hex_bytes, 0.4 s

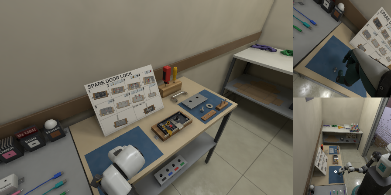R -133 594 292, 0 100 0, -59 0 81, 15, tips 17 25 107, 17 68 108, 7 44 74, -10 40 66, -22 39 59. Base. Camera 1452, -2 61 79, 100 3 0

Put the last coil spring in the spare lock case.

7F38048EC7FB7F480ED64800800800800800800800800800800800800800800800800800800
